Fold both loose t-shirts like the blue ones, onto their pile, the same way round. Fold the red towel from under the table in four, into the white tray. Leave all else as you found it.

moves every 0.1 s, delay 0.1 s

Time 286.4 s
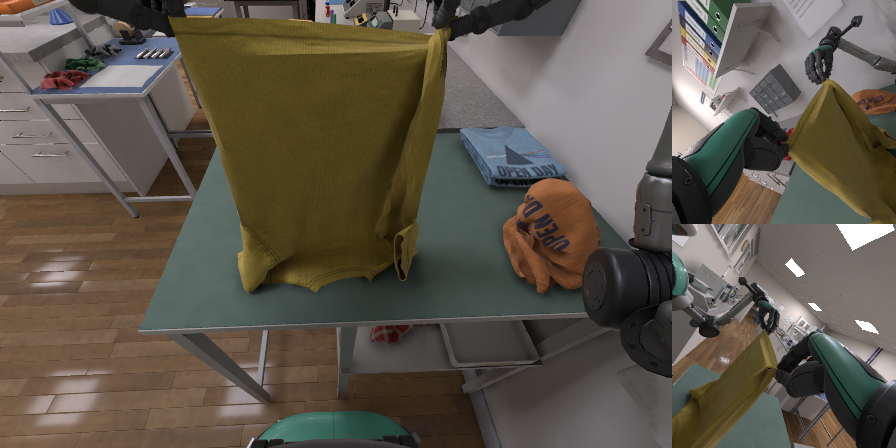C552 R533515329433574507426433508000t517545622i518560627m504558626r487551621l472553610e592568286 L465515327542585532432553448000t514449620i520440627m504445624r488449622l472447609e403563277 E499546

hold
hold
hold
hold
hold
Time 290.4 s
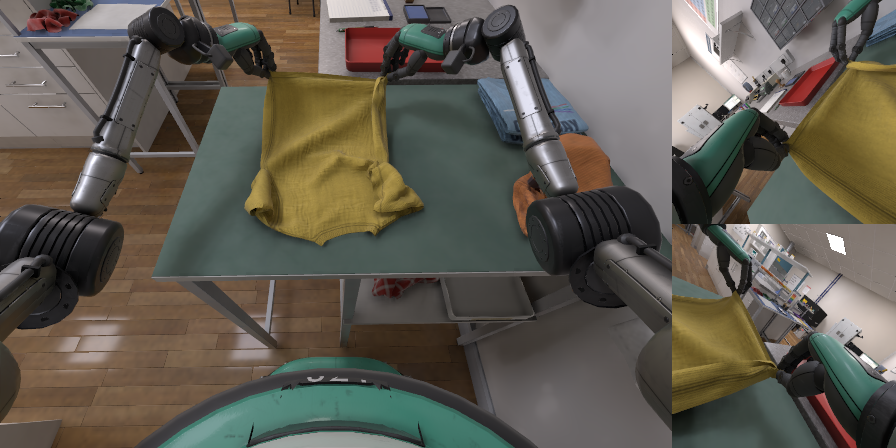C558 R533580401465588531435453559000t516545622i518560627m504557625r487551621l472553610e577567292 L465580399524591534447541426000t514449620i520440627m504445624r488449622l472447609e424570288 E500552

R500519519499507498500 L499519519500498500500
R499518519499507498500 L500520519500498500500
R500521518500505498500 L499521519t504482490
R500521517501504499500 L499521518
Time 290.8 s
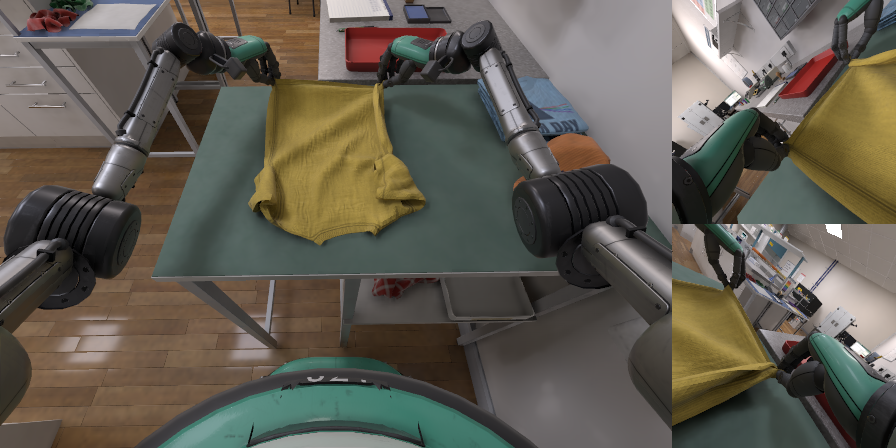C558 R533589409470590532439456566000t516545622i518560626m504557625r487551621l472553610e571563296 L465589408523591533449540424000t514449620i520440627m504445624r488449622l472447609e430567292 E500552

R500514511500503500500 L499513511
R500504504500502500500 L499504504
R501499500
hold
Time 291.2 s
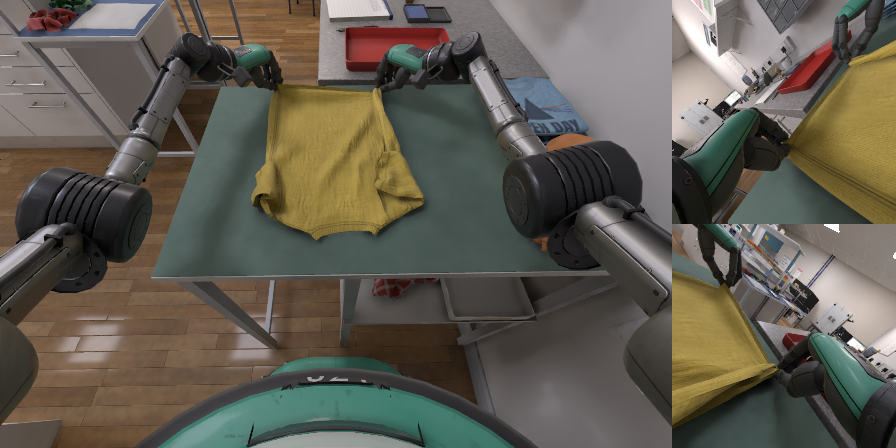C558 R533594413471590533441456568000t515545622i518560626m504557625r487551621l472553610e567558299 L465594412523591534449541424000t514449620i520440627m504445624r488449622l472447609e434564295 E500552

hold
E500495
E500480
E500463
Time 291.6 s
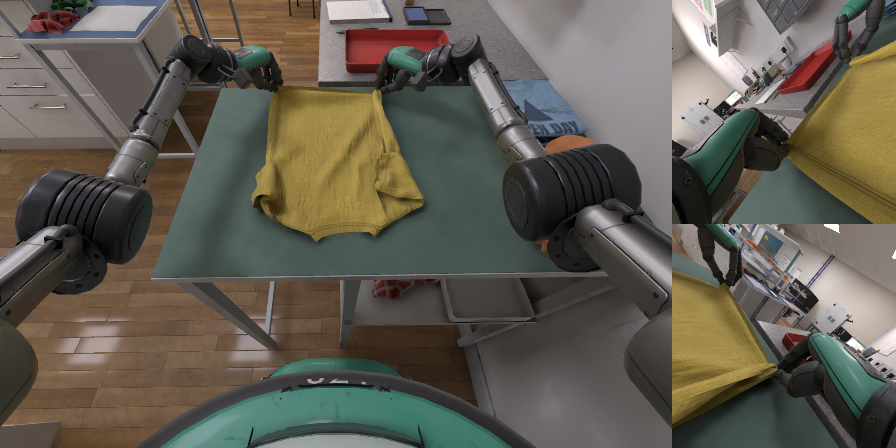C557 R533594413471590533442456568000t515545622i518560626m504557625r487551621l472553610e567558299 L465594411522591534449541424000t514449620i520440627m504445624r488449622l472447609e434564295 E500551

E500458
E500469
hold
hold
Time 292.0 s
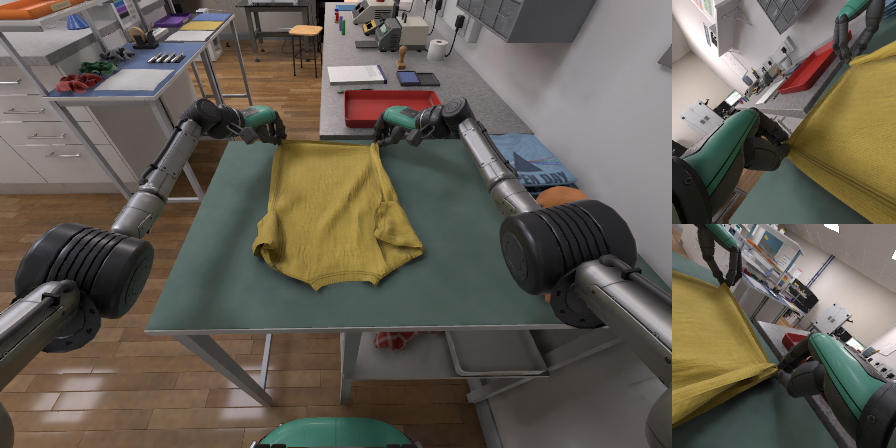C548 R533597410471590533441456568000t515545622i518560626m504557625r487551621l472553610e567561297 L465597409522591534449541424000t514449620i520440627m504445624r488449622l472447609e434567293 E500542

hold
hold
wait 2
R501501501499502498500
R502503502497504497500t502514493i502484494m500494497r500502500l500502500
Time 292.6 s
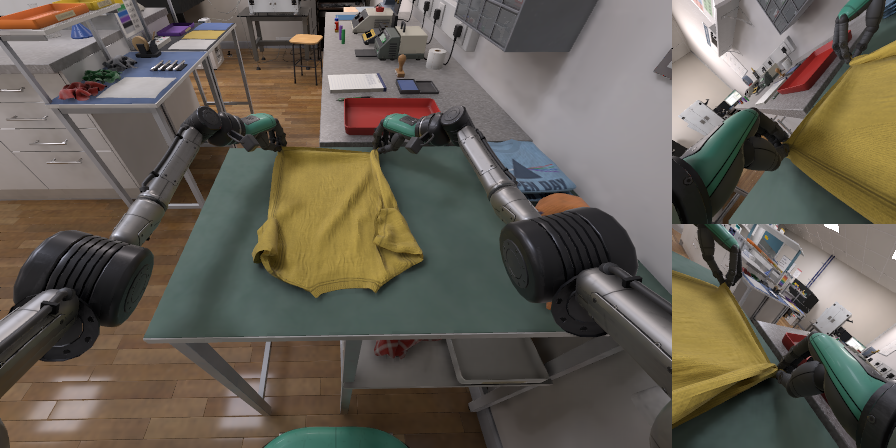C547 R533597410471590533442456568000t515545622i518560626m504557625r487551621l472553610e567561297 L465597409522591534449541424000t514449620i520440627m504445624r488449622l472447609e434567292 E500542

R502501502497503497500t500496500i502497497m500502499r500508500l499508500
R503499500496501497500t499491502i502499499m500502500l500506500
R504497498496500497500t499485502i500505499m500509501r500511500l500510500
R504493497497499497500t499480502i500514500m500513501r500511500l501513500
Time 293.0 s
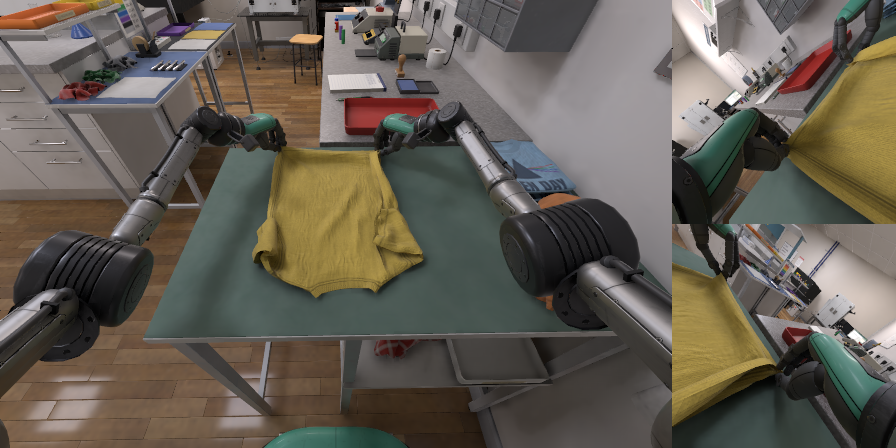C547 R534598411477593529442463572005t515539623i521558625m504558625r487558621l472559610e566559297 L464597409522591534449541424000t514449620i520440627m504445624r488449622l472447609e434567292 E500542

R502488495497499498500t500486501i500511500r500509500l499511500
R501482495498498498500t500493500r500507500l500508500
R501480494498498498500t500499500r500504500
R499479492498497499500
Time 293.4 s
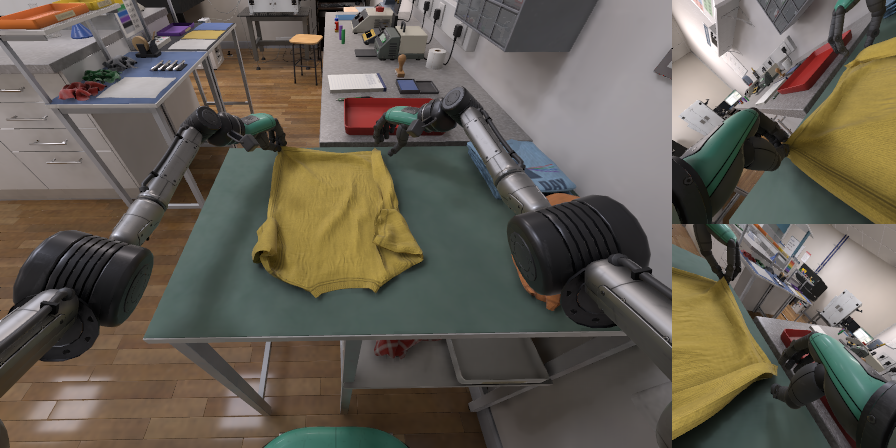C547 R536591408480595525439468572032t515523624i521570625m504571625r487570621l472573610e569558298 L464597409522591534449541424000t514449620i520440627m504445624r488449622l472447609e434567292 E500542

R492482481498495498500
R484485468498494498500
R480488461497494498500
R479487460497493498500
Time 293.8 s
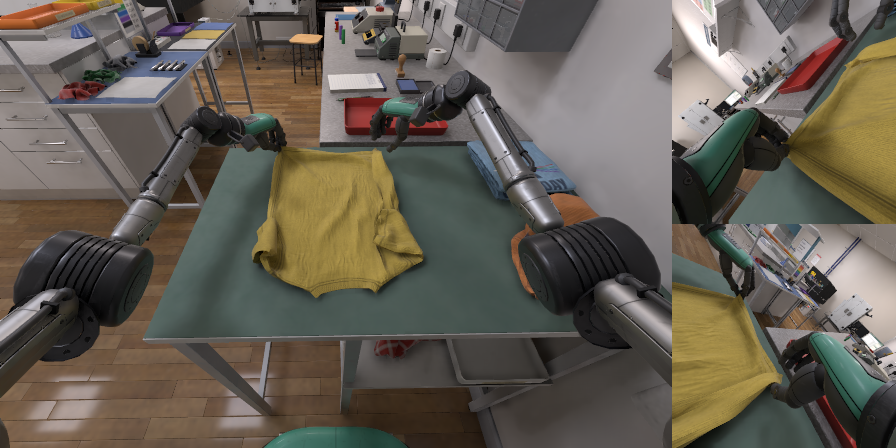C547 R531585398481596521433471569032t515523624i521570625m504571625r487571621l472573610e573563294 L465597409522591534449541424000t514449620i520440627m504445624r488449622l472447609e434567292 E500542

R479487461497492497500
R479487462497493497500 L500500500
R479487462497493498500
R479487461497492498500
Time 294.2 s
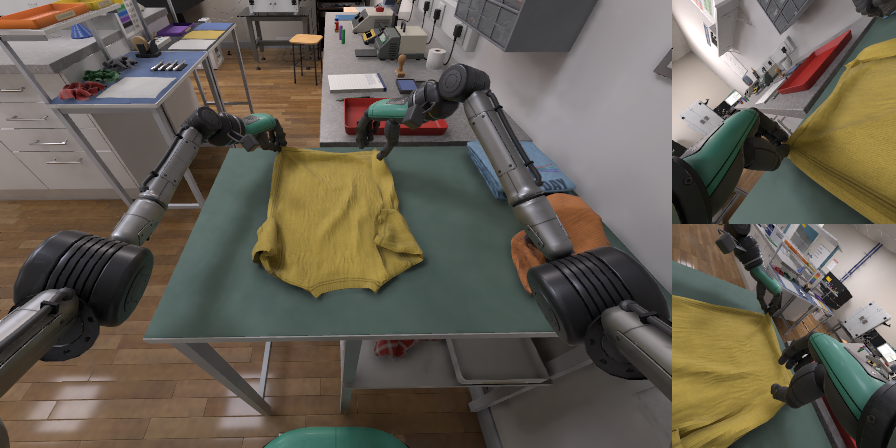C547 R522579381483597516426477563032t515523624i521570625m504571625r487571621l472573610e577571289 L465597409522591534449541424000t514449620i520440627m504445624r488449622l472447609e434567292 E500542

R479487461497492498500
R479488461496493498500
R478495462497492497500
R477502463498491497500
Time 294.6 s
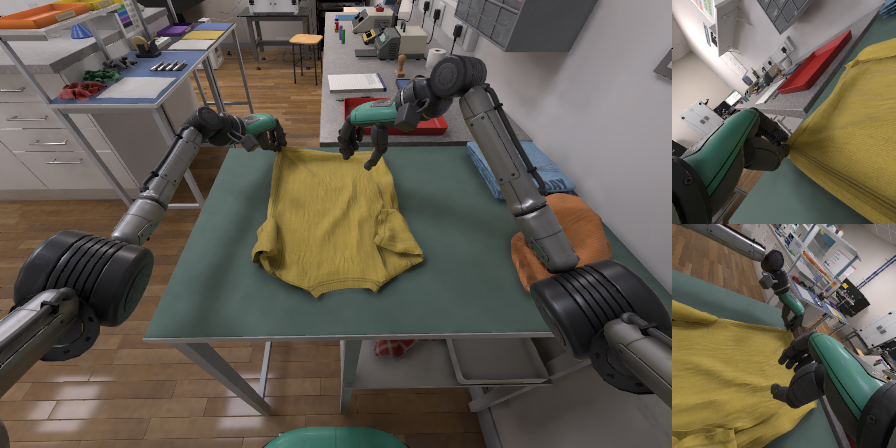C547 R513574364486598511418482555032t515523624i521570625m504571625r487571621l472573610e579574287 L465597409522591534449541424000t514449620i520440627m504445624r488449622l472447609e434567292 E500542

R477504463498491498500
R478505462498491498500
R478505463498491498500
R477506463498491498500
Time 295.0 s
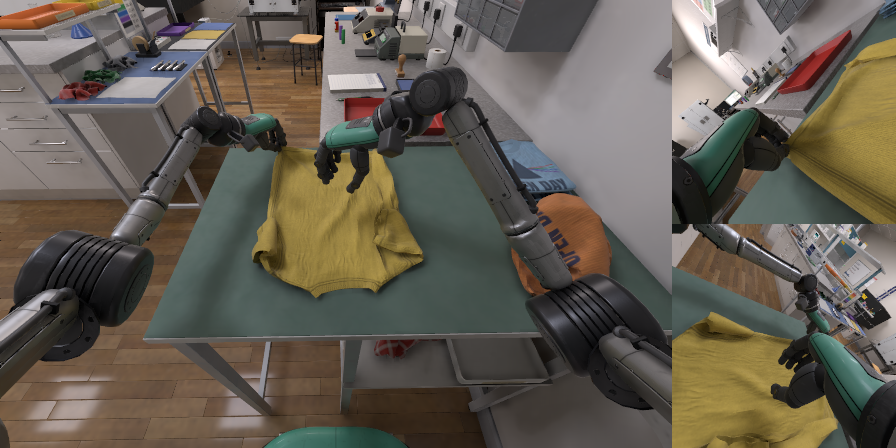C547 R503577345489599506410487542032t515523624i521570625m504571625r487571621l472573610e578578283 L465597409522591534449541424000t514449620i520440627m504445624r488449622l472447609e434567292 E500542

R477505463498491498500
R479505465498492497500
R487502479
R496500493
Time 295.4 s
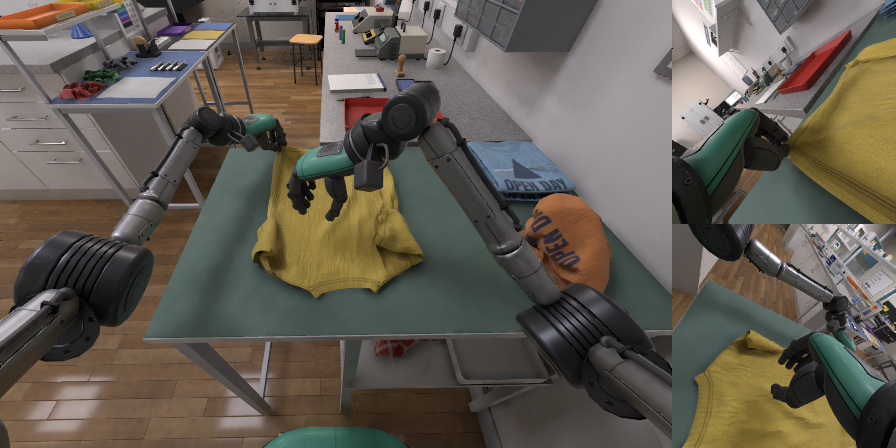C547 R495579332492600504406491533032t515523624i521570625m504571625r487571621l472573610e576581282 L465597409522591534449541424000t514449620i520440627m504445624r488449622l472447609e434567292 E500542

hold
hold
hold
R500500500500499500500
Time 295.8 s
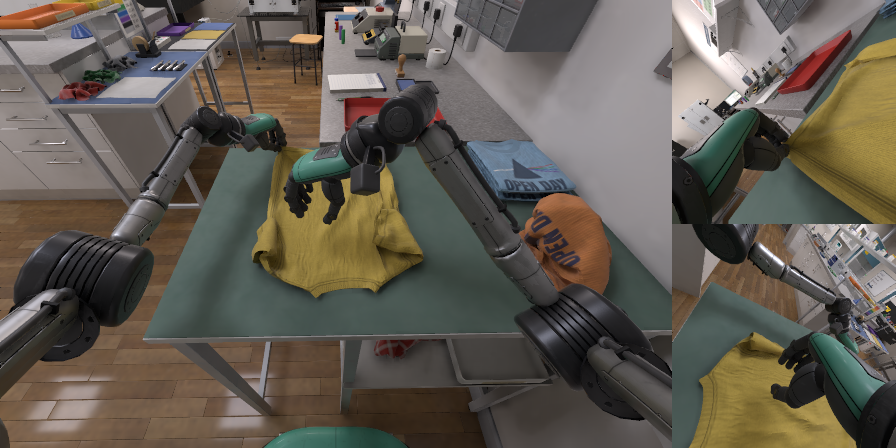C547 R494579332492600503406491533032t515523624i521570625m504571625r487571621l472573610e576581282 L465597409522591534449541424000t514449620i520440627m504445624r488449622l472447609e434567292 E500542

Re506495502
R500499500e514488505
Re520483507
Re518483506
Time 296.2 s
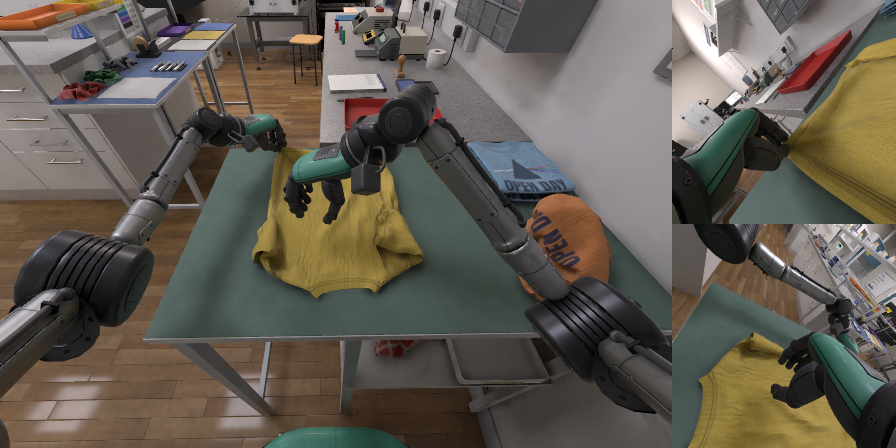C547 R494579332492600503406491532032t515523624i521570625m504571625r487571621l472573610e578579283 L465597409522591534449541424000t514449620i520440627m504445624r488449622l472447609e434567292 E500542

hold
hold
hold
hold
R489502490507497499500t500504500i500498500m500497500r500497500l500497500
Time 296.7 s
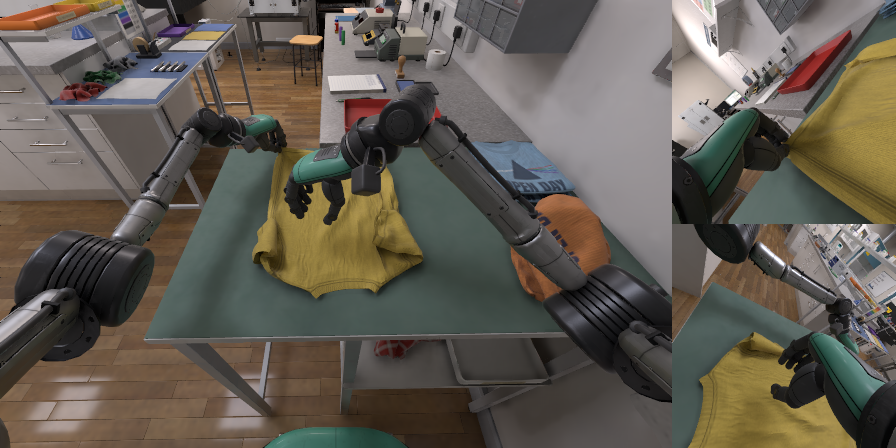C547 R494579332492600503406491532032t515523624i521570625m504571625r487571621l472573610e583574285 L465597409522591534449541424000t514449620i520440627m504445624r488449622l472447609e434567293 E500542

R478504480513494497500i500499500m500499500r500496500l500496500
R474504476515493495500t501512497i500495499m500497499
R474503477515493495500t500501500i500497500m500497500
R474504477516493496500t501505499i500498500m500498500
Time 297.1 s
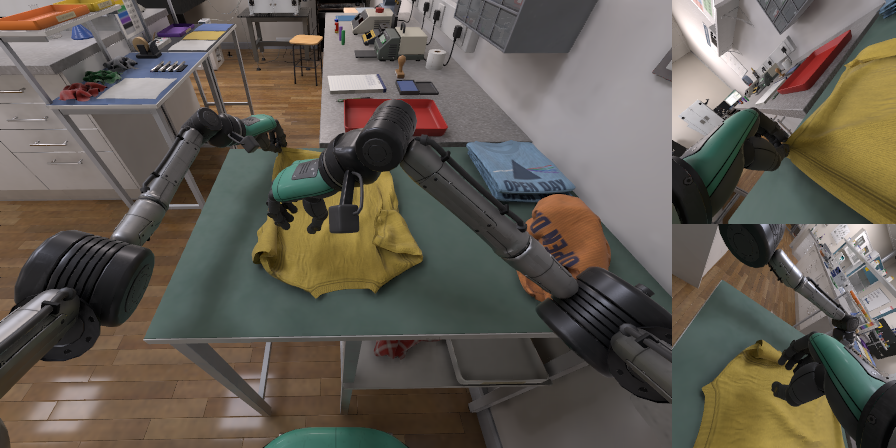C547 R487581326495598518403491524025t515528624i521568625m504569625r487567621l472570610e581576284 L465597409522591534449541424000t514449620i520440627m504445624r488449622l472447609e434567293 E500542

R474505477516493496500t500496502i500501501
R475505477515492496500t500501500i500499500m500499500
R476505478515492496500t500497500i500499500
R479513484515494497500t500498500
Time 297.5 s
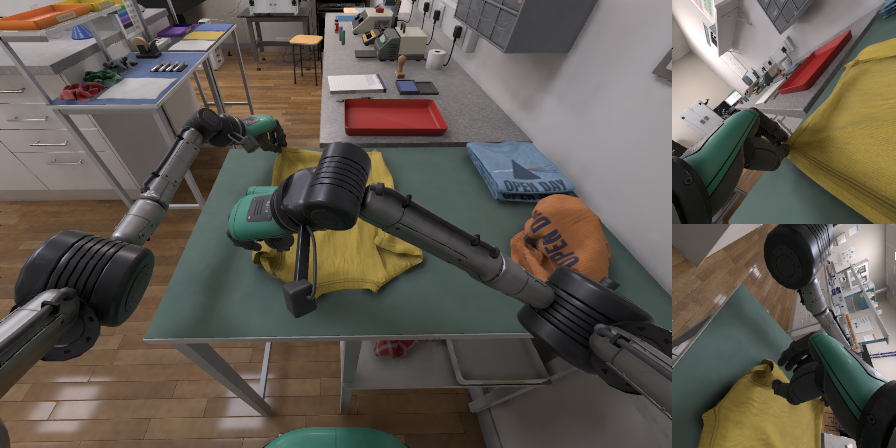C547 R476583317498592540401493512022t515529624i521567625m504567625r487567621l472569610e575577286 L465597409522591534449541424000t514449620i520440627m504445624r488449622l472447609e434567293 E500542

R483520490514496497500
R485524492513496498500m500501500
R486523494513496498500i500501500
R492519498508498499500
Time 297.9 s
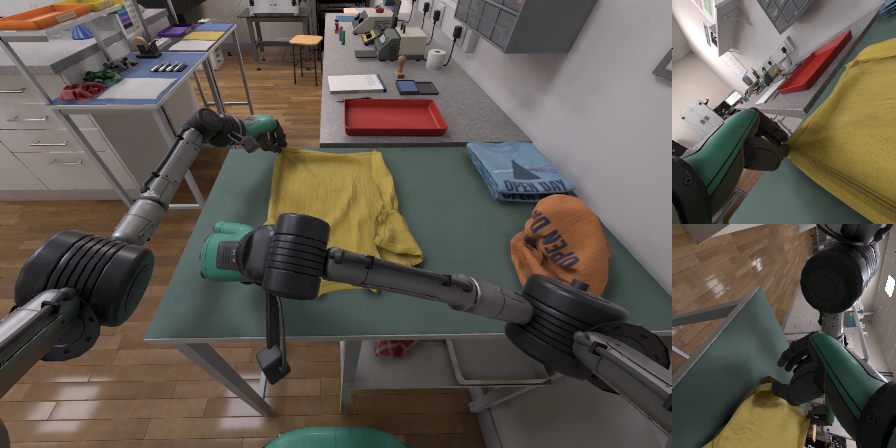C547 R468590312499581559400496503023t515528624i521566625m504566625r487567621l472569610e571579284 L465597409522591534449541424000t514449620i520440627m504445624r488449622l472447609e434567293 E500542

R497515502
R500513504
R501512504500499500500
R501508502
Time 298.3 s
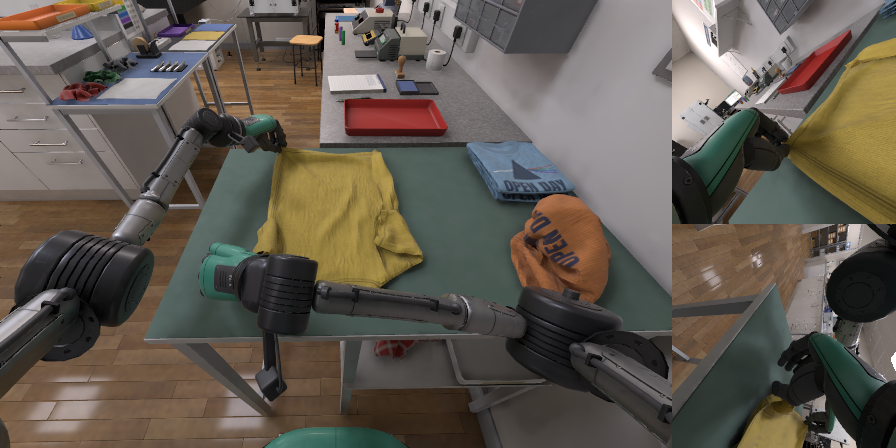C547 R465597313499576565400497501024t515527624i521567625m504567625r487567621l472569610e571582282 L465597409522591534449541424000t514449620i520440627m504445624r488449622l472447609e434567293 E500542

hold
hold
R500499500
hold
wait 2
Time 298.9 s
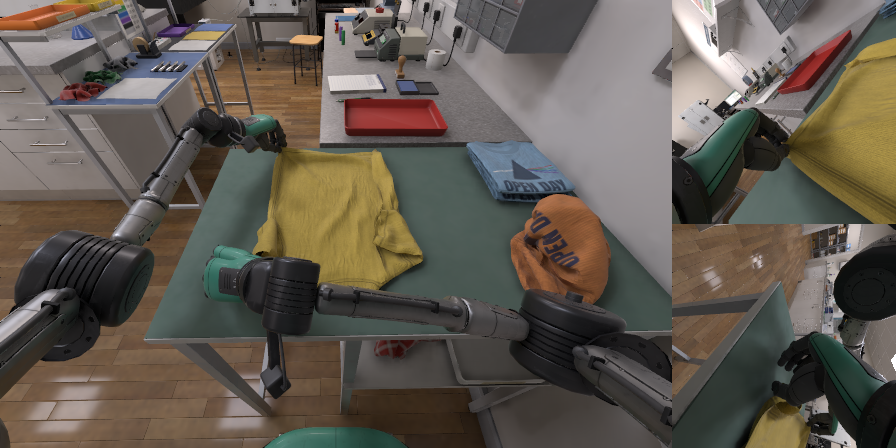C547 R466599313498576565400497500024t515527624i521567625m504567625r487567621l472569610e572582282 L465597409522591534449541424000t514449620i520440627m504445624r488449622l472447609e434567293 E500542

R499499501
hold
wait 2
R500500506
R500500512
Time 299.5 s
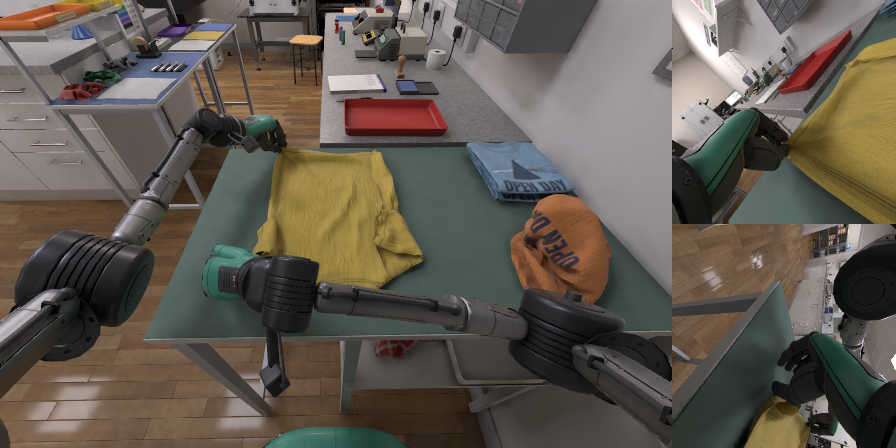C547 R465599314498576565400497500024t515527624i521567625m504567625r487567621l472569610e572582282 L465597409522591534449541424000t514449620i520440627m504445624r488449622l472447609e434567293 E500542

R500500514
R500500514
R500500514
R500500513
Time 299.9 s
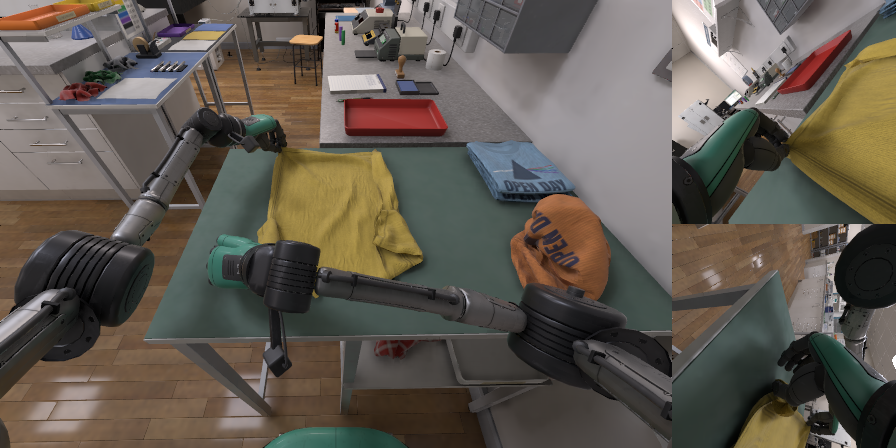C547 R465599320498576565400497500024t515527624i521567625m504567625r487567621l472569610e572580283 L465597409522591534449541424000t514449620i520440627m504445624r488449622l472447609e434567293 E500542

R500499508
hold
hold
hold
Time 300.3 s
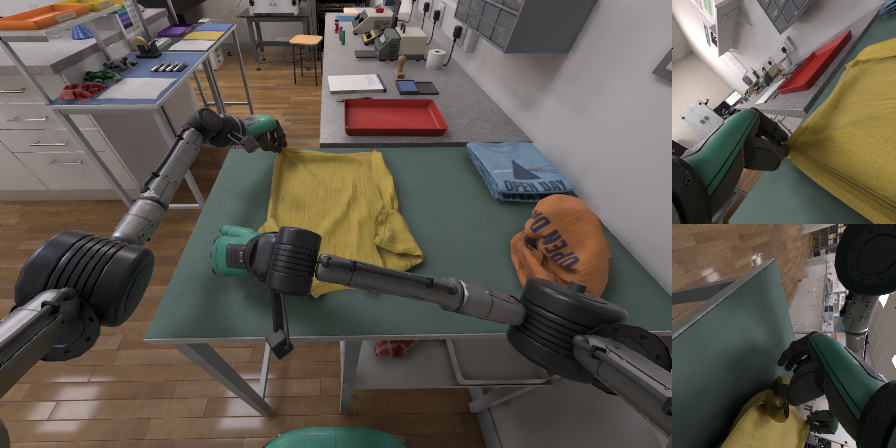C547 R465599323498576565400497500024t515527624i521567625m504567625r487567621l472569610e572580284 L465597409522591534449541424000t514449620i520440627m504445624r488449622l472447609e434567293 E500542

hold
hold
R500501499
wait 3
R500500503
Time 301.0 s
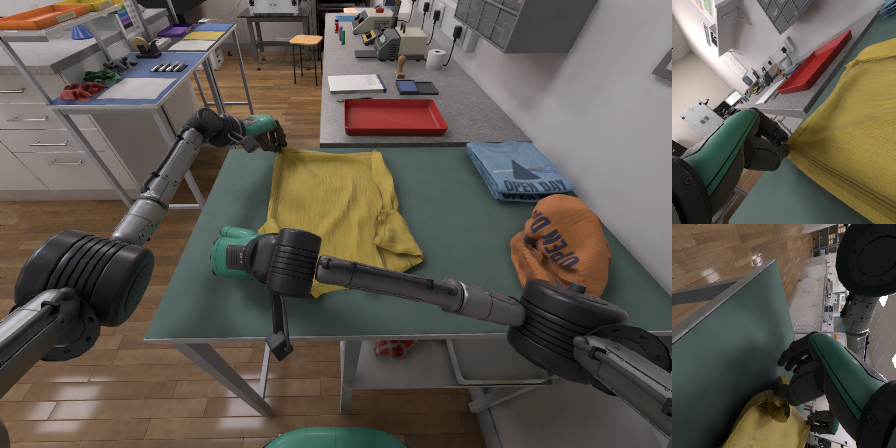C547 R465599323498576565400497500024t515527624i521567625m504567625r487567621l472569610e572580284 L465597409522591534449541424000t514449620i520440627m504445624r488449622l472447609e434567293 E500542

R500500505
R501500506e501496504
R501500506
hold
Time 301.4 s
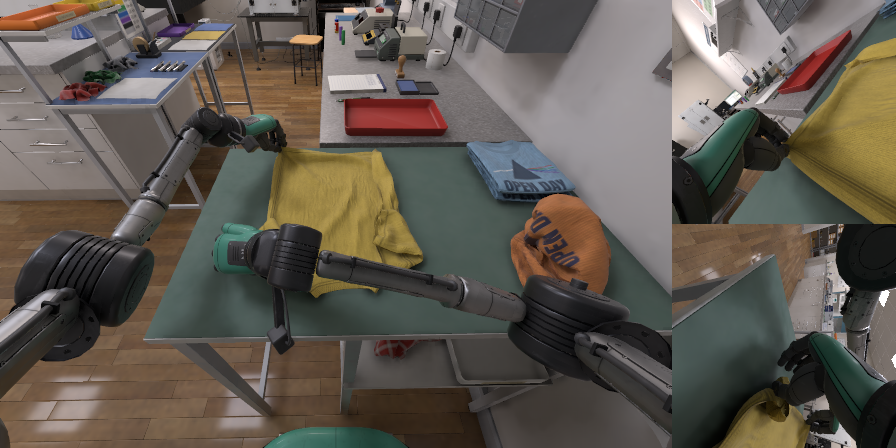C547 R465599325498576565400497500024t515527624i521567625m504567625r487567621l472569610e572578285 L465597409522591534449541424000t514449620i520440627m504445624r488449622l472447609e434567292 E500542

hold
R500500500
hold
Rt500502500i500498500m500498500r500498500l500497500
Rt500503500i500499500m500499500r500495500l500495500
Rt501509498i500496499m500498499
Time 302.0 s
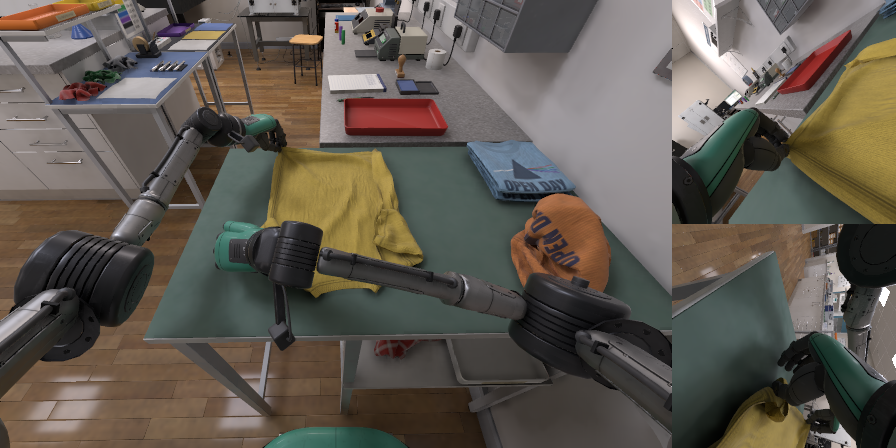C547 R466600326498576565400497500023t515528624i521566625m504566625r487566621l472569610e572578285 L465597409522591534449541424000t514449620i520440627m504445624r488449622l472447609e434567292 E500542

Rt500501500i500501500m500500501r500499500l500499499
Rt500504499i500498500m500498500r500498500l500497499
Rt499498501i500500501m500499501r500499500l500499500
Rt499500501i500497501m500497500
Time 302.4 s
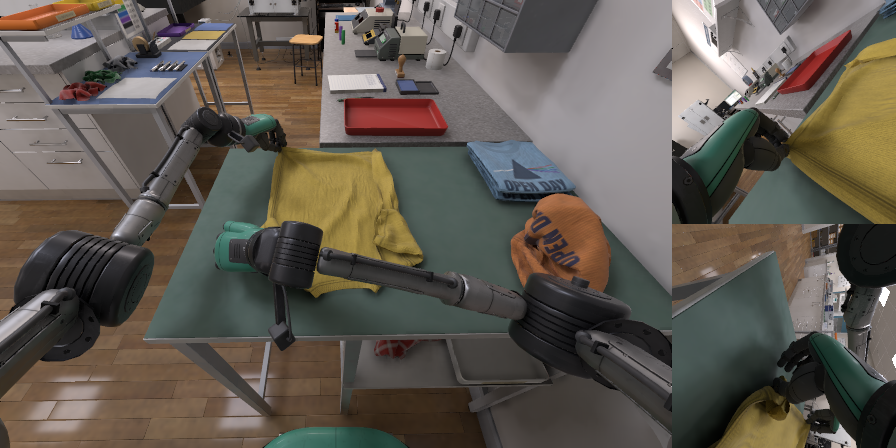C547 R466600326498576565400497500016t516533623i521564625m504564625r487562621l472564609e572578285 L465597409522591534449541424000t514449620i520440627m504445624r488449622l472447609e434567292 E500542

Rt500506499i500497499m500497499r500498500l500498500
Rt500501501i500498500m500497500
Rt500501500i500498500m500499500r500496500l500496500
Rt501506498i500495499m500498499r500496500l501496500
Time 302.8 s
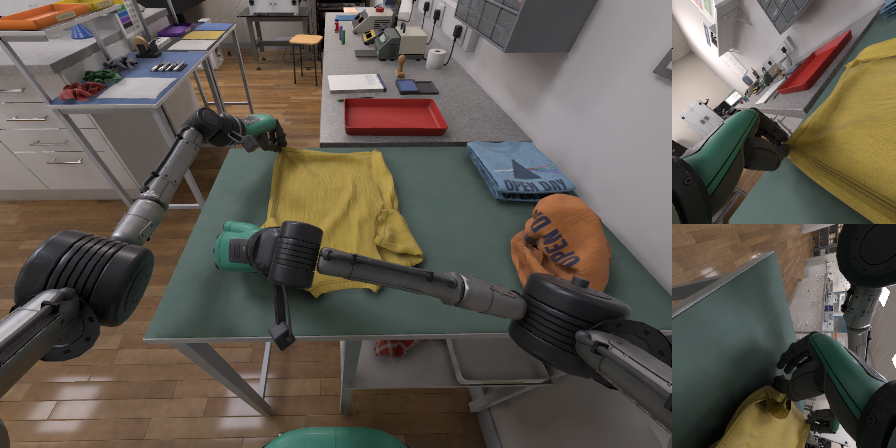C547 R466600326498576565400497500012t515534624i521562625m504561625r487559621l472561609e572578285 L465597409522591534449541424000t514449620i520440627m504445624r488449622l472447609e434567292 E500542

Rt500501500i500499500m500499500r500500501l501500500
Rt500504499i500498500m500499500r500498500l500498500
Rt499497502i500500501r500500499l500501500
Rt500501500i500499500r500497500l500498500
Rt501509497i500495498m500497499l500497500
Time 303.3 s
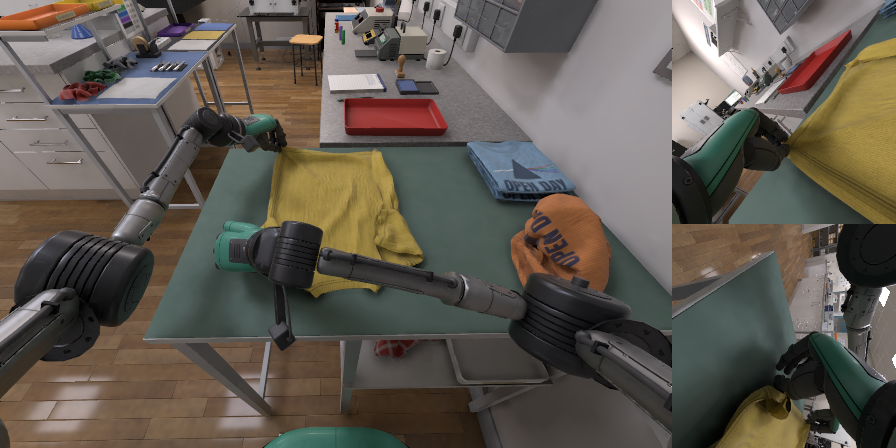C547 R466600326498576565400497500007t515537624i521559625m504560625r487557621l472559609e572578285 L465597409522591534449541424000t514449620i520440627m504445624r488449622l472447609e434567292 E500542

Rt500503500i500495500m500496500l500497500
Rt500501501m500496501r500494500l500495500
Rt499499502i500497501m500496501l500495500
Rt500503501i500495500m500495500r500494499l500495500
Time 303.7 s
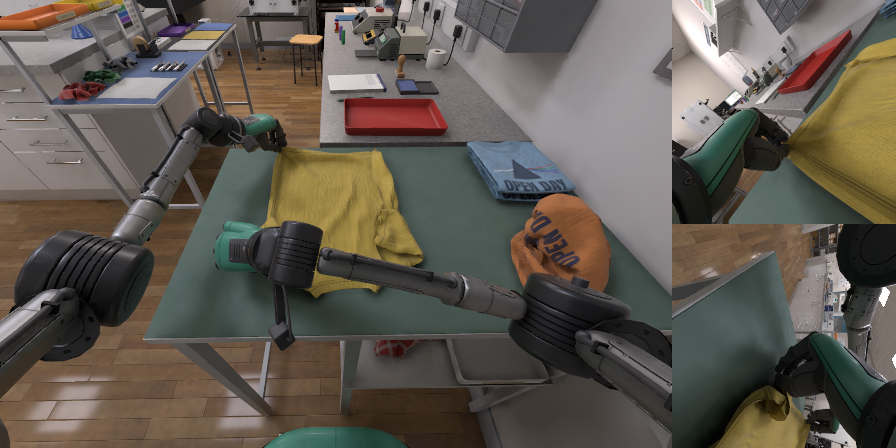C547 R466600326498576565400497500000t515540624i521554626m504555626r487551622l472553609e572578285 L465597409522591534449541424000t514449620i520440627m504445624r488449622l472447609e434567292 E500542

Rt500505500i500494499m500494499r500496499l500495500
Rt500506500i500494499m500494500
Rt500506499m500495500
Rt501508497i499494498m500499499
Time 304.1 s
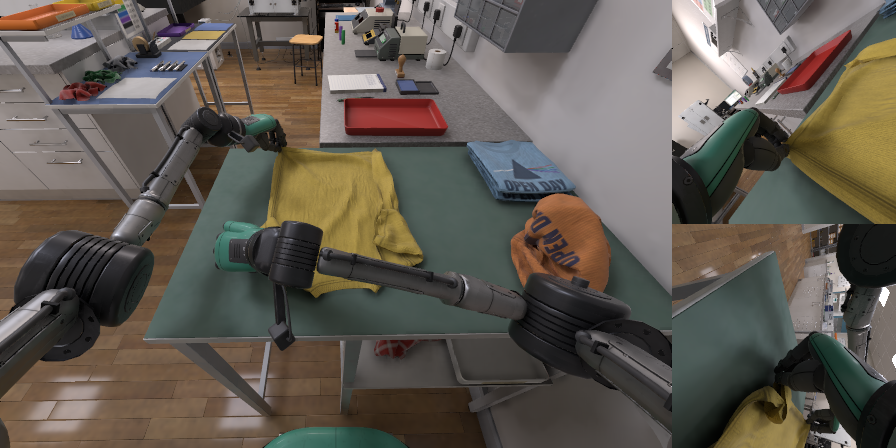C547 R466599326498576565400497500000t515542626i521551626m504550626r487547621l472549609e572578285 L465597409522591534449541424000t514449620i520440627m504445624r488449622l472447609e434567292 E500542

Rt502519494i499489496m500495498
Rt503524491i498487494m501494497
Rt503524491i498487494
Rt503518494i499488496m501496498
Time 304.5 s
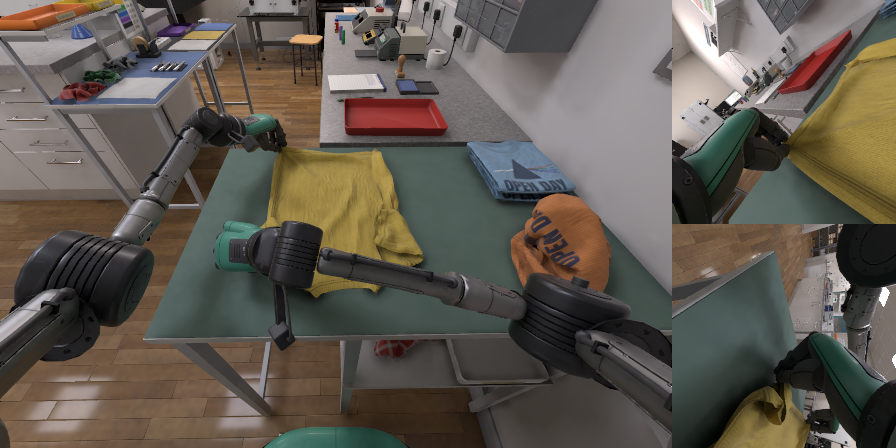C547 R466600326498576565400497500000t514544625i520551626m504548626r487547621l472548609e572578285 L465597409522591534449541424000t514449620i520440627m504445624r488449622l472447609e434567292 E500542

hold
Rt503519493i500487495m500495497
Rt502520492i498486495
Rt503523491i497485494m500494497
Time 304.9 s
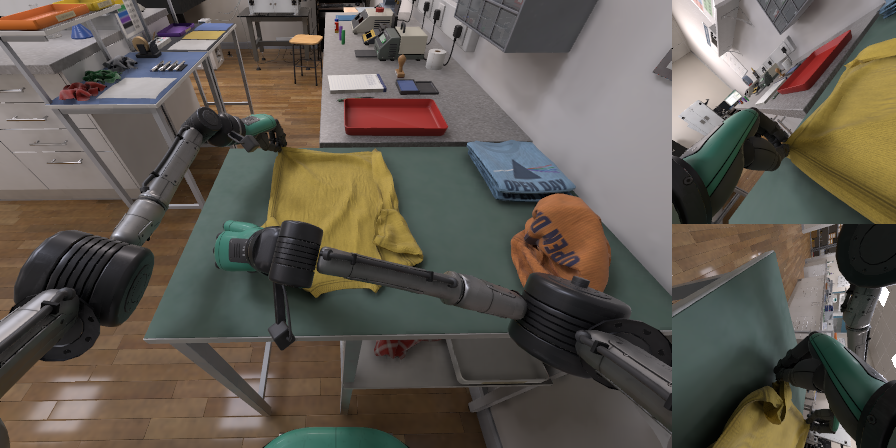C547 R465599326498576565400497500000t514545625i522551626m504549626r487547621l472548609e572578285 L465597409522591534449541424000t514449620i520440627m504445624r488449622l472447609e434567292 E500542

Rt503523490
Rt503522491
Rt504518494i501488496m501495498
R500499500
Rt505522492i501487495m501494497
